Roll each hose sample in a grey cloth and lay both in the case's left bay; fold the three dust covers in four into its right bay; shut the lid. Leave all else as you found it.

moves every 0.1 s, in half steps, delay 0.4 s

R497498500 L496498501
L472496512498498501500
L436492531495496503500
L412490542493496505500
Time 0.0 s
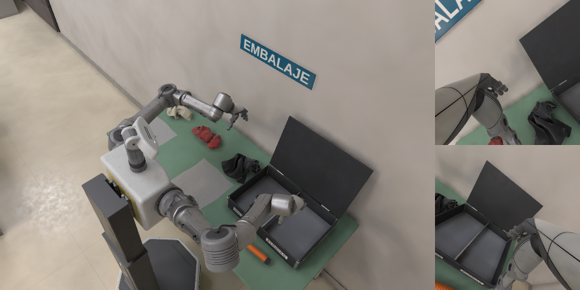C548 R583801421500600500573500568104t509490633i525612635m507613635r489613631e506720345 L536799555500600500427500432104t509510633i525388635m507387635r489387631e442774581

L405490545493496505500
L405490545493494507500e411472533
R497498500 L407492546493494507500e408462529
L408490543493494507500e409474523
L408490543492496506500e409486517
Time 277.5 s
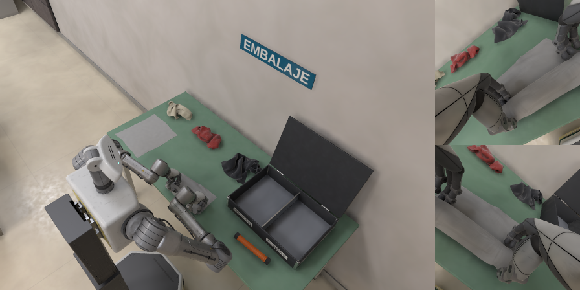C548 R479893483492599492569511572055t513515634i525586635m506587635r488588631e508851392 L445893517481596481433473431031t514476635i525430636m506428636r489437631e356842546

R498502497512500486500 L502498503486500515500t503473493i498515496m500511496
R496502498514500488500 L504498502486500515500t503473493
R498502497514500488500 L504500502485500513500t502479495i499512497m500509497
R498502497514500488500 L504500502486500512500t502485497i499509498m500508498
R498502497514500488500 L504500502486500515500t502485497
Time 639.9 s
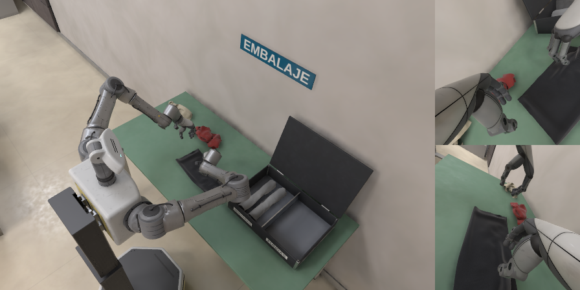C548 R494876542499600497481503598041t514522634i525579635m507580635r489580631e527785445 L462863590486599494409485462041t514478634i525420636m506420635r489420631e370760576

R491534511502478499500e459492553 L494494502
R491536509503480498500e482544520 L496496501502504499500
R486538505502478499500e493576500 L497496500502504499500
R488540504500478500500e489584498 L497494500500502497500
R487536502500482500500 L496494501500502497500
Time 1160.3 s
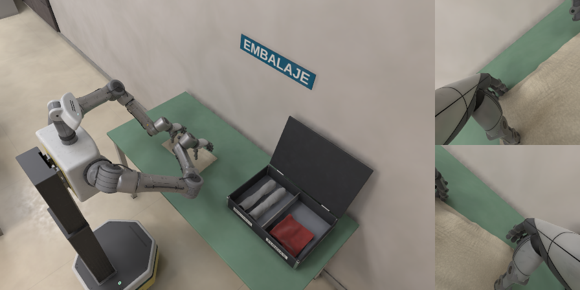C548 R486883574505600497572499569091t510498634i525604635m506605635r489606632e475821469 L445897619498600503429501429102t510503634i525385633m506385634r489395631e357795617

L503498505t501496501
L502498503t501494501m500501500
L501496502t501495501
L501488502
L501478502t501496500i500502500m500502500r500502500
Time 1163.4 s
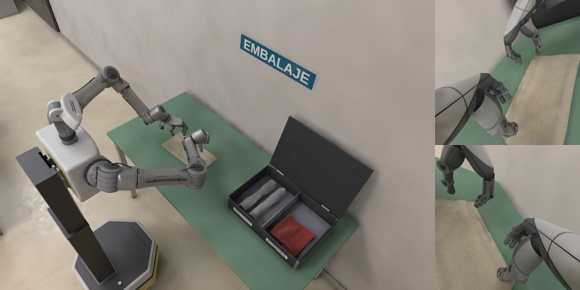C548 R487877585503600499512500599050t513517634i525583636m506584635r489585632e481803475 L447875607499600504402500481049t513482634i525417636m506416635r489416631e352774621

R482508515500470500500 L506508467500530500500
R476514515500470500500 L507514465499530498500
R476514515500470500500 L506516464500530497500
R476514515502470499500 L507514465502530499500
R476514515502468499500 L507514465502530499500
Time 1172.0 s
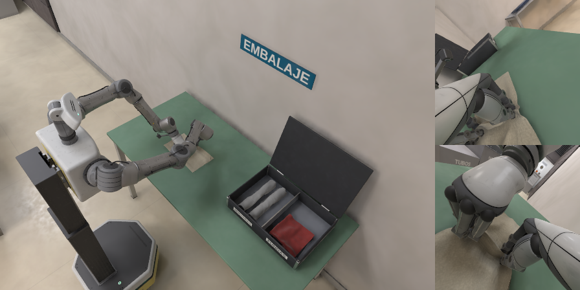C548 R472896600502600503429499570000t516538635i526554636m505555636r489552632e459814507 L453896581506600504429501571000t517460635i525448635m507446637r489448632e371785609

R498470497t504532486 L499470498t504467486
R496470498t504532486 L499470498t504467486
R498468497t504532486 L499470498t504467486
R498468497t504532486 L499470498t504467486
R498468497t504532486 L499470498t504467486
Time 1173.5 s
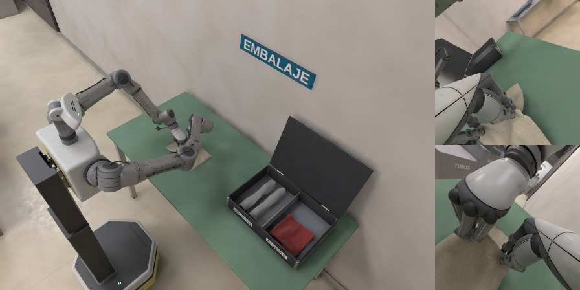C548 R471879599501600503429499570000t516538635i525554636m505555636r489551632e467807500 L453880581505600504429501571000t517459635i526448635m507446637r489448632e370770610

R498462497t504532486 L496462498t504467485
R498464497500502500500t504532486 L496464498t504467485
R496464498t504532486 L498464497499500498500t504467485
R498462497t504532486 L498464497t504467485
R498462497t504532486 L496464498t504467485
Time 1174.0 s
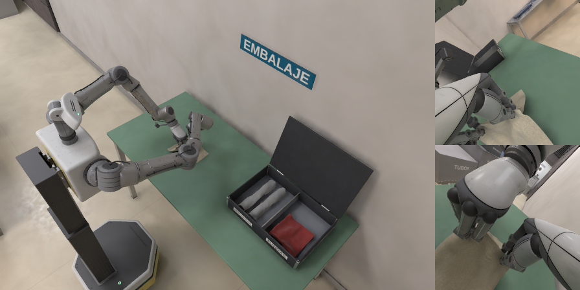C548 R471871599502600504429499570000t516538635i525554636m505555636r489551632e471801498 L453871581506600504429501570000t517459635i526448635m507446637r489448632e369762610

R497464495t504532486 L496464498t504467485
R497464495t504532486e503482500 L498464497t504467485
R499464496t504532486e502478503 L498464497498502501500t504467485
R498464497t504532486 L498464497t504467485
R497466495t504532486 L498464497t504467485
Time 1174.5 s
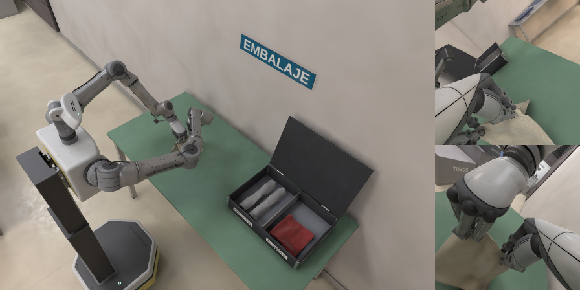C548 R471861599502600504430499571000t516538635i525554636m505555636r489551632e473797496 L452862580506600504429502570000t517459635i526448635m507446637r489448632e367754610

R499464496500502500500t504532486 L498464497t504467485
R498466497t504532486 L498468497t504467485
R498480497t504532486 L499482498t504467485
Rt504532486 L499494498t504467485
Rt504532486 Lt504467485
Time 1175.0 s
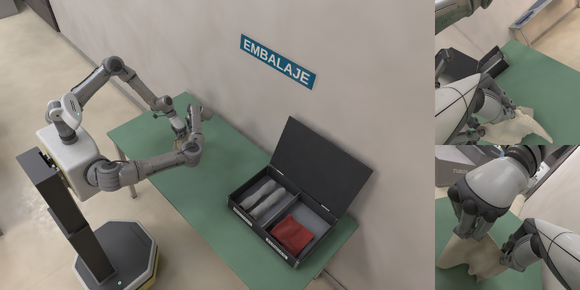C548 R471852598502600504430499571000t516538635i525554636m505555636r489551632e476791494 L452852580506600503430502571000t517459635i526448635m507446637r489448632e366746608

R497498500t504532486 Lt504467485
Rt504532486 Lt504467485
Rt504532486 Lt504467485
Rt504532486 Lt504467485
R496496498t504532486 Lt504467485
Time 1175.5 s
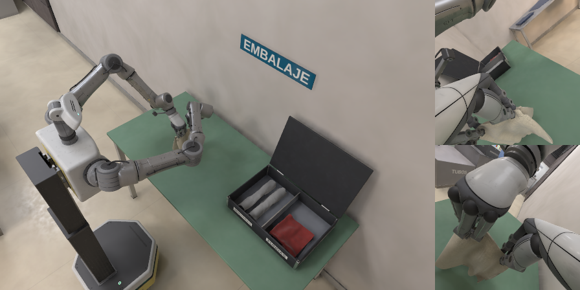C548 R471849598502600504430499572000t516538635i525554636m505555636r489551632e476790494 L452849580506600503430502571000t517459635i526448635m507446637r489448632e366744608

Rt504532486 Lt504467485
R498498497t504532486 L498498497t504467485
Rt504532486 Lt504467485
Rt504532486 Lt504467485
Rt504532486 L497498500t504467485
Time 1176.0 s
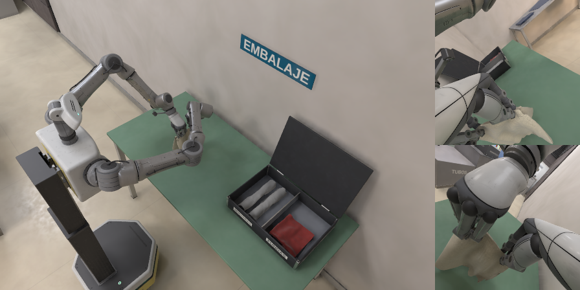C548 R471849598502600504430499572000t516538635i525554636m505555636r489551632e476790494 L452849580506600503430502571000t517459635i526448635m507446637r489448632e366744608

Rt504532486 Lt504467485
Rt504532486 Lt504467485
Rt504532486 Lt504467485
Rt504532486 Lt504467485
Rt504532486 Lt504467485
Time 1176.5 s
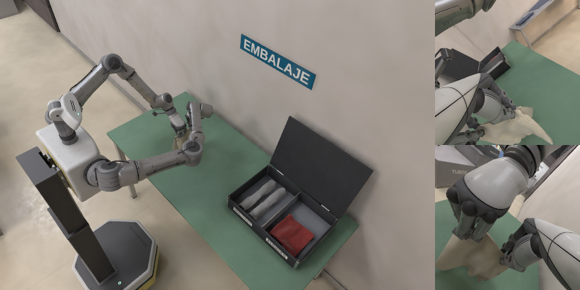C548 R471849598502600504430499572000t516538635i525554636m505555636r489551632e476790494 L452849580506600503430502571000t517459635i526448635m507446637r489448632e366744608

Rt504532486 Lt504467485
Rt504532486 Lt504467485
Rt504532486 Lt504467485
R499496498t504532486 L500496497t504467485
R506482491t504532486 L506482491502500499500t504467485
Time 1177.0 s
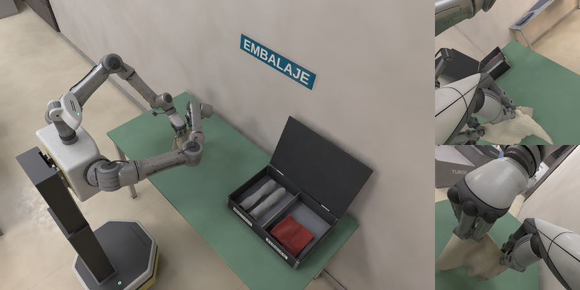C548 R471849598502600504430499572000t516538635i525554636m505555636r489551632e476790494 L452849580506600503430502571000t517459635i526448635m507446637r489448632e366744608

R514468485t504532486 L512468486502502499500t504467485
R518460480500502500500t504532486 L515462482t504467485
R516462481t504532486 L516462481t504467485
R517462483t504532486e504478492 L517462483501502502500t504467485
R517462483500502500500t504532486 L516462484t504467485
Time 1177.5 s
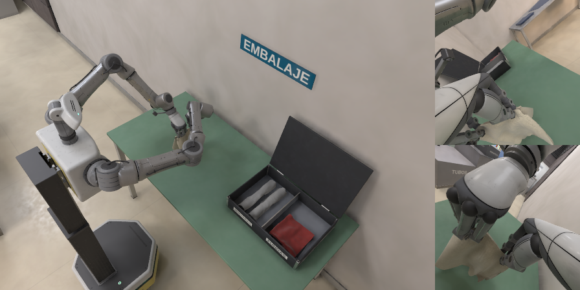C548 R472847597502600503430499572000t516538635i525554636m505555636r489551632e477788493 L453847579506600504430502571000t517459635i526448635m507446637r489448632e367741606

R517462483t504532486 L516462484t504467485
R517462483t504532486 L516462484t504467485
R516462484t504532486 L516462484502502499500t504467485
R517464483500502500500t504532486 L516464484t504467485
R522474479t504532486 L521474481t504467485
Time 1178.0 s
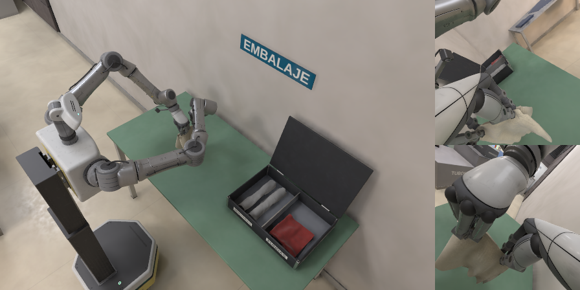C548 R478837592502600504431499573000t516538635i525554636m505555636r489551632e480783488 L458837574506600504431501572000t517459635i526448635m507446637r489448632e370734599

R527484476t504532486 L527484476t504467485
R530490474t504532486 L530490474t504467485
R529490472t504532486e504490495 L530492474t504467485
R529488472t504532486 L530490474499500498500t504467485
R530488474t504532486 L528488473t504467485
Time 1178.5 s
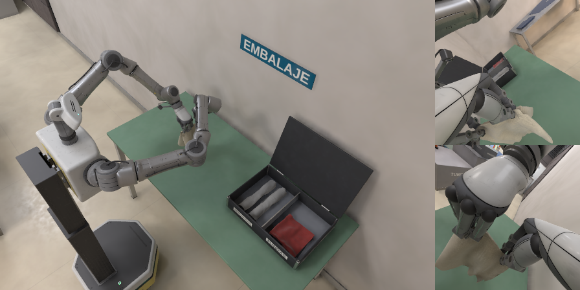C548 R484828588502600504432498573000t516538635i525554636m505555636r489551632e482779484 L464828570506600505432501573000t517459635i526448635m507446637r489448632e374729592

R529488475t504532486 L529486475t504467485
R528488473t504532486 L529490475t504467485
R529488475t504532486 L529490475t504467485
R527490476t504532486 L527490476t504467485
R514494485t504532486 L514492485t504467485
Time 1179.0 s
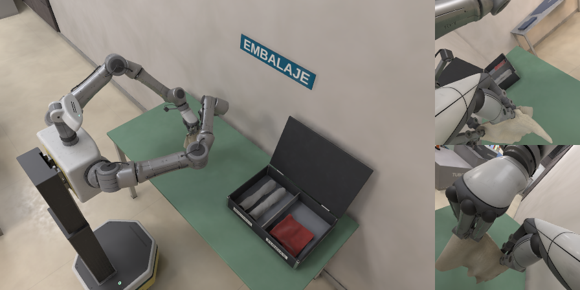C548 R493826580501600504432498573000t516538635i525554636m505555636r489551632e483777479 L474826562506600504432501573000t517459635i526448635m507446637r489448632e381731585

Rt504532486 Lt504467485
Rt504532486 Lt504467485
Rt504532486 L495498503t504467485
Rt504532486 Lt504467485
Rt504532486 Lt504467486
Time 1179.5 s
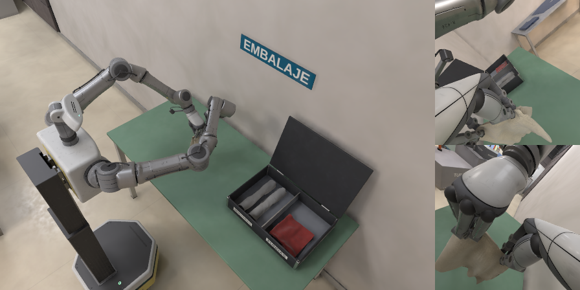C548 R500824575501600504432498573000t516538635i525554636m505555636r489551632e484777477 L481824557506600504432501573000t517459635i526448635m507446637r489448632e385732579

Rt504532486 Lt504467486
R497498500t504532486 L496500501t504467485
Rt504532486 Lt504467485
Rt504532486 Lt504467485
Rt504532486 Lt504467485
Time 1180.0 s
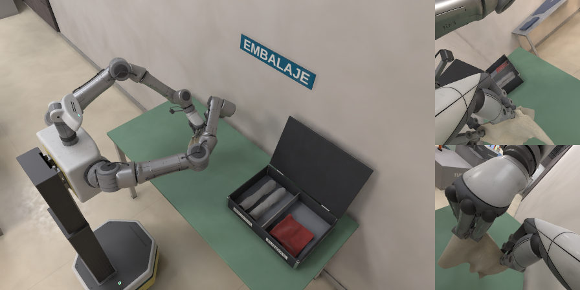C548 R500824575501600504432498573000t516538635i525554636m505555636r489551632e484777477 L481824557506600504432501573000t517459635i526448635m507446637r489448632e385732579

Rt504532486 Lt504467485
Rt504532486 Lt504467485
Rt504532486 Lt504467485
Rt504532486 Lt504467485
Rt504532486 Lt504467485
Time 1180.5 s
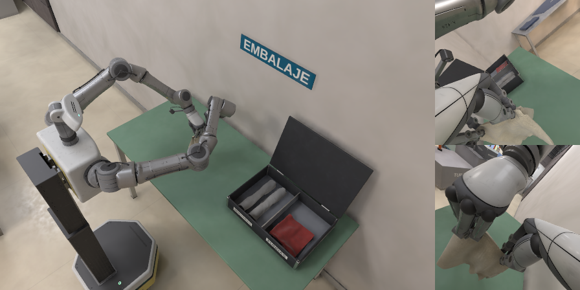C548 R500824575501600504432498573000t516538635i525554636m505555636r489551632e484777477 L481824557506600504432501573000t517459635i526448635m507446637r489448632e385732580

Rt504532486 Lt504467485
Rt504532486 Lt504467485
Rt504532486 Lt504467485
Rt504532486 Lt504467485
Rt504532486 Lt504467485
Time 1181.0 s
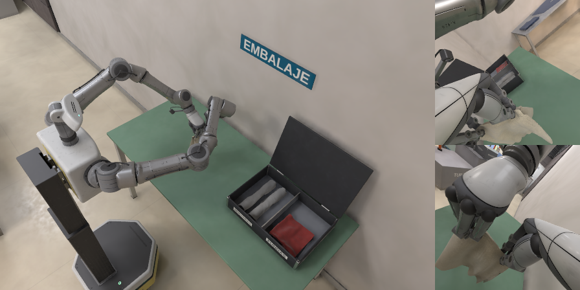C548 R500824575501600504432498573000t516538635i525554636m505555636r489551632e484777477 L481824557506600504432501573000t517459635i526448635m507446637r489448632e385732580

Rt504532486 Lt504467485
Rt504532486 Lt504467485 B500499500
Rt504532486 Lt504467485 B500496500
Rt504532486 Lt504467485 B500491500
Rt504532486 Lt504467485 B500485500
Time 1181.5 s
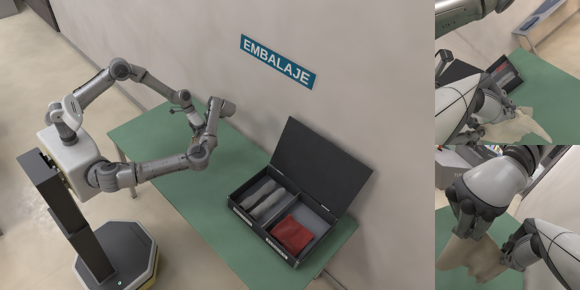C548 R500824575501600504432498573000t516538635i525554636m505555636r489551632e484777477 L481824557506600504432501573000t517459635i526448635m507446637r489448632e385732580

Rt504532486 Lt504467485 B500479500
Rt504532486 Lt504467485 B500474500
Rt504532486 Lt504467485 B500470500
Rt504532486 L499498498t504467485 B500465500
Rt504532486 Lt504467485 B500460500
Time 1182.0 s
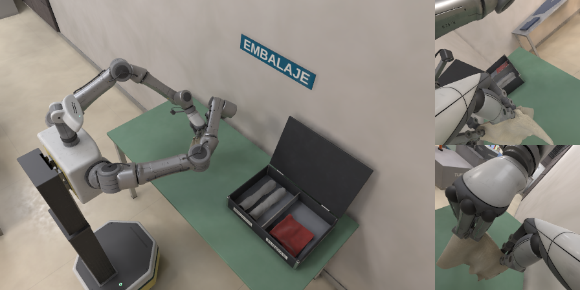C548 R503824572502600503432499573000t516538635i525554636m505555636r489551632e488777473 L483824554506600504432502573000t517459635i526448635m507446637r489448632e390732575

Rt504532486 Lt504467485 B500456500
Rt504532486 Lt504467485 B500452500
Rt504532486 Lt504467485 B500449500
Rt504532486 Lt504467485 B500446500
Rt504532486 Lt504467485 B500442500
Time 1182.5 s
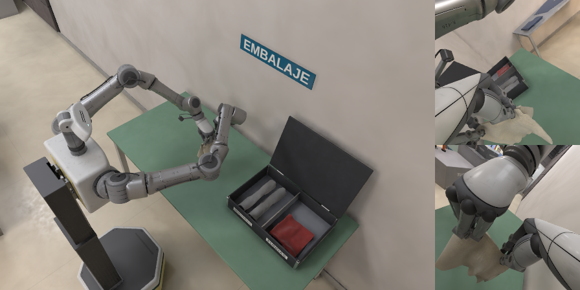C548 R516824558502600503432499573000t516538635i525554636m505555636r489551632e502777458 L497824540506600504432501573000t517459635i526448635m507446637r489448632e403732560

Rt504532486 Lt504467485 B500439500
Rt504532486 Lt504467485 B500437500
Rt504532486 Lt504467485 B500436500
Rt504532486 Lt504467485 B500435500
Rt504532486 Lt504467485 B500433500
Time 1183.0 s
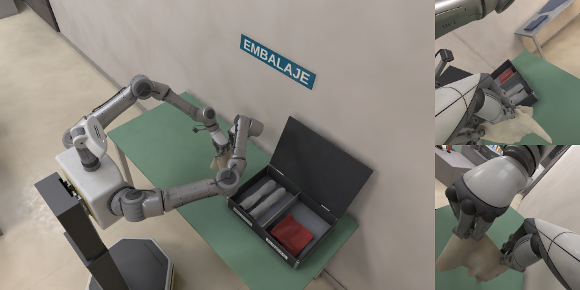C548 R536824536501600503432498573000t516538635i525554636m505555636r489551632e523777435 L517824518506600504432501573000t517459635i526448635m507446637r489448632e424732538

Rt504532486 Lt504467485 B500432500
Rt504532486 Lt504467485 B500432500
Rt504532486 Lt504467485 B500433500
Rt504532486 Lt504467485 B500434500
Rt504532486 Lt504467485 B500435500
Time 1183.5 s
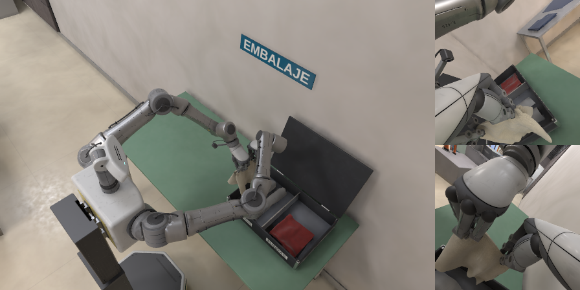C548 R561824510501600504432498573000t516538635i525554636m505555636r489551632e548777409 L542824492506600504432501573000t517459635i526448635m507446637r489448632e449732511

Rt504532486 Lt504467485 B500436500
Rt504532486 Lt504467485 B500438500
Rt504532486 Lt504467485 B500441500
Rt504532486 Lt504467485 B500444500
Rt504532486 Lt504467485 B500447500
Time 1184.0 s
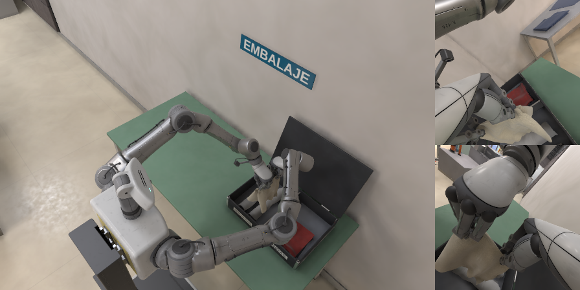C548 R586824483501600504432498573000t516538635i525554636m505555636r489551632e573777382 L567824465506600504432501573000t517459635i526448635m507446637r489448632e474732485

Rt504532486 Lt504467485 B500450500
Rt504532486 Lt504467485 B500454500
Rt504532486 Lt504467485 B500458500
Rt504532486 Lt504467485 B500463500
Rt504532486 Lt504467485 B500467500
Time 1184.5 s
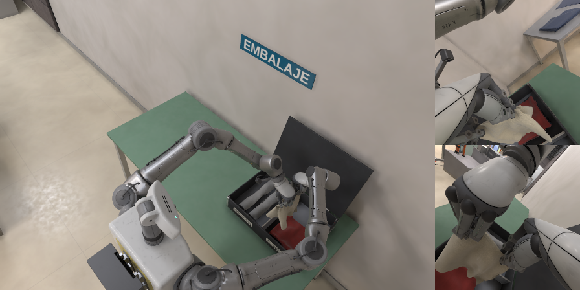C548 R608824460501600504432498573000t516538635i525554636m505555636r489551632e594777360 L589824442506600504432501573000t517459635i526448635m507446637r489448632e495732463

Rt504532486 Lt504467485 B500472500
Rt504532486 Lt504467485 B500477501
Rt504532486 Lt504467485 B500482500
Rt504532486 Lt504467485 B500487500
Rt504532486 Lt504467485 B500492500
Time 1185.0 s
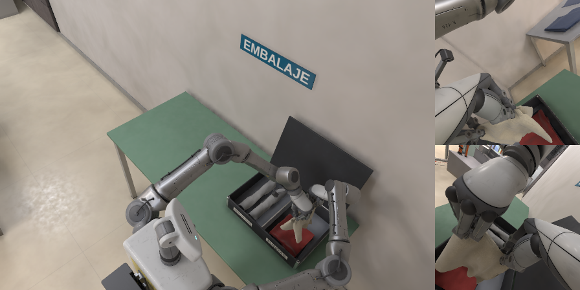C548 R622824445501600504432498573000t516538635i525554636m505555636r489551632e608777346 L603824427506600504432501573000t517459635i526448635m507446637r489448632e508732448

Rt504532486 Lt504467485
Rt504532486 Lt504467485
Rt504532486 Lt504467485
Rt504532486 Lt504467485
Rt504532486 Lt504467485
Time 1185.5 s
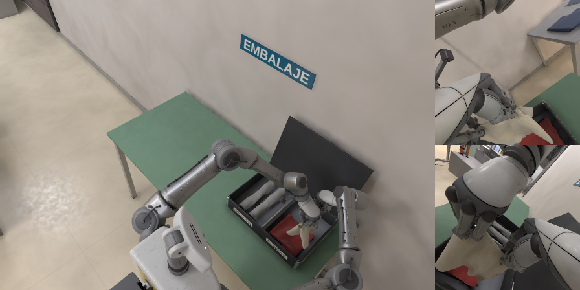C548 R628824439501600504432498573000t516538635i525554636m505555636r489551632e612777341 L608824421506600504432501573000t517459635i526448635m507446637r489448632e513732444

Rt504532486 Lt504467485
Rt504532486 Lt504467485
Rt504532486 Lt504467485
Rt504532486 Lt504467485
Rt504532486 Lt504467485
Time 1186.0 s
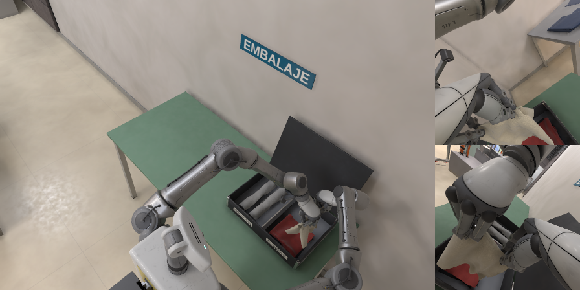C548 R627824439501600504432498573000t516538635i525554636m505555636r489551632e612777341 L608824422506600504432501573000t517459635i526448635m507446637r489448632e513732444

Rt504532486 Lt504467485
Rt504532486 Lt504467485
Rt504532486 Lt504467485
Rt504532486 Lt504467485
Rt504532486 Lt504467485
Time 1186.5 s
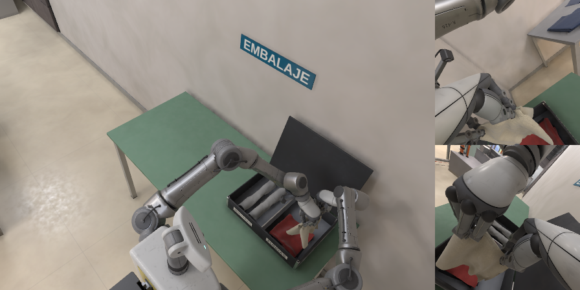C548 R627824440501600504432498573000t516538635i525554636m505555636r489551632e612777341 L608824422506600504432501573000t517459635i526448635m507446637r489448632e513732444

Rt504532486 Lt504467485
Rt504532486 Lt504467485
Rt504532486 Lt504467485
Rt504532486 Lt504467485
Rt504532486 Lt504467485
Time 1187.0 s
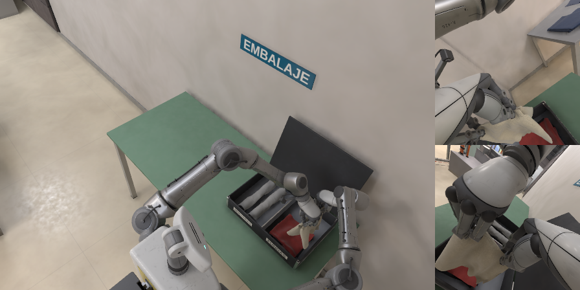C548 R627824439501600504432498573000t516538635i525554636m505555636r489551632e612777341 L608824422506600504432501573000t517459635i526448635m507446637r489448632e513732444

Rt504532486 Lt504467485
Rt504532486 Lt504467485
Rt504532486 Lt504467485
Rt504532486 Lt504467485
Rt504532486 Lt504467485
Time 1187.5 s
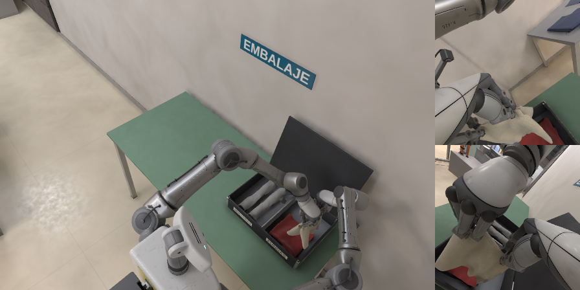C548 R627824439501600504432498573000t516538635i525554636m505555636r489551632e612777341 L608824422506600504432501573000t517459635i526448635m507446637r489448632e513732444

Rt504532486 Lt504467485
Rt504532486 Lt504467485
Rt504532486 Lt504467485
Rt504532486 Lt504467485
Rt504532486 Lt504467485
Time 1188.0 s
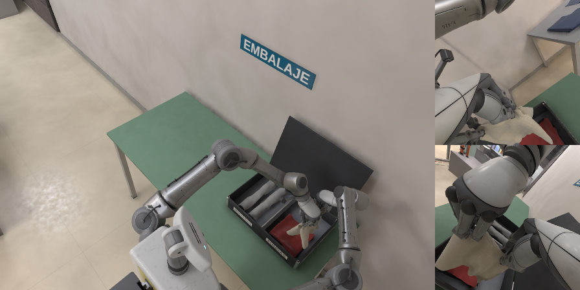C548 R627824439501600504432498573000t516538635i525554636m505555636r489551632e612777341 L608824422506600504432501573000t517459635i526448635m507446637r489448632e513732444

Rt504532486 Lt504467485
R496506498t504532486e495510511 L496506501t504467485e506516498
R496520498t504532486e495526511 L496520501t504467485e506532498
R497536500t504532486e496542512 L497536500t504467485e506548501
R496546501t504532486e496548512 L497546500t504467485e507556503
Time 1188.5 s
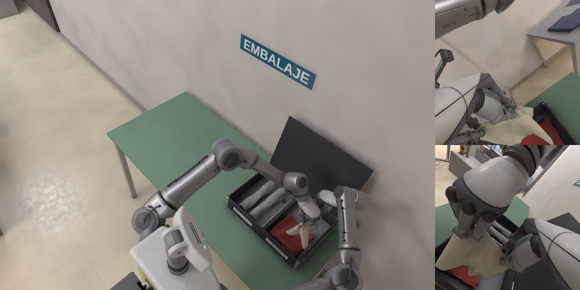C548 R627824439501600504432498573000t516538635i525554636m505555636r489551632e612777341 L608824422506600504432501573000t517459635i526448635m507446637r489448632e513732444

R496550501t504532486e497550510 L497550500t504467485e508556501
R497542500t504532486e497546510 L496542501t504467485e507550500
R496532498t504532486e495540511 L494534499t504467485e504546499
R494520499t504532486e496534512 L494522499t504467485e502540496
R494508499t504532486 Lt504467485
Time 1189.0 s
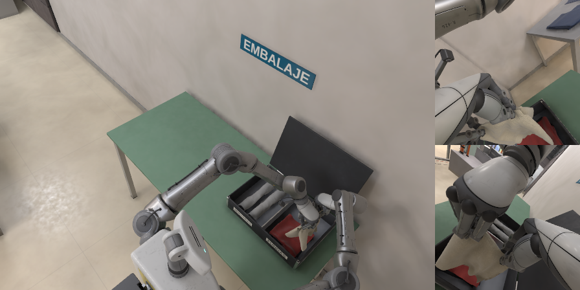C548 R627834439501600503432498573000t516538635i525554636m505555636r489551632e612787341 L608834422506600504432501573000t517459635i526448635m507446637r489448632e513742444

R497498500t504532486 Lt504467485
Rt504532486 Lt504467485
Rt504532486 Lt504467485
Rt504532486 Lt504467485
Rt504532486 Lt504467485
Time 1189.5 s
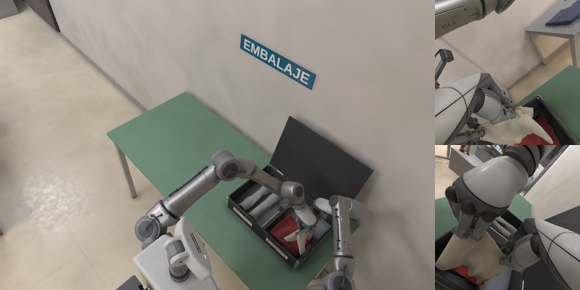C548 R627840439501600504432498573000t516538635i525554636m505555636r489551632e612793341 L608840422506600504432501573000t517459635i526448635m507446637r489448632e513748444

Rt504532486 Lt504467485
Rt504532486 Lt504467485
Rt504532486 Lt504467485
Rt504532486 L497498500t504467485
Rt504532486 Lt504467485
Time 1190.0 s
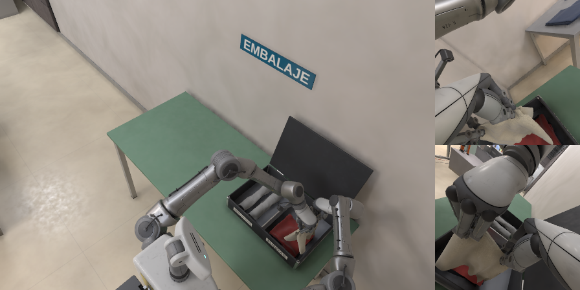C548 R627840439501600504432498573000t516538635i525554636m505555636r489551632e612793341 L608840422506600504432501573000t517459635i526448635m507446637r489448632e513748444

R497502500499500498500t504532486 L497502500495500496500t504467485
R499506498495500496500t504532486 L500506500490500490500t504467485
R500510497494500495500t504532486 L500510500486500488500t504467485
R500510497495500493500t504532486 L500512500486500488500t504467485
R500508497495500493500t504532486 L500512497486500488500t504467485
R502508496494500495500t504532486 L500510497486500488500t504467485
R501506494494500495500t504532486 L500508497485502486500t504467486
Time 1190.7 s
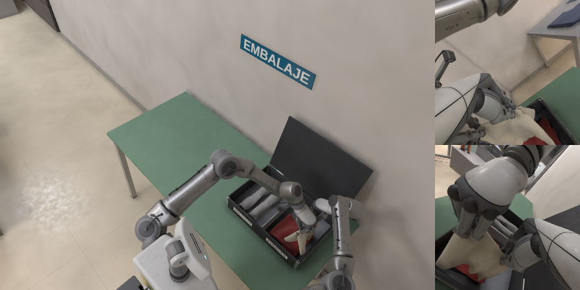C548 R628842439504600501432502573000t516538635i525554636m505555636r489551632e612793342 L609842421512599498432510573000t517459635i526448635m507446637r489448632e511753450

R501504494493500493500t504532486 L500506497485500486500t504467486
R501500494493500493500t504532486 L499504496485500486500t504467485
R501500494493500493500t504532486 L499502496484500484500t504467485
R501502494493500493500t504532486 L499502496482500485500t504467485
R501502494493500493500t504532486 L500504497484500487500t504467485
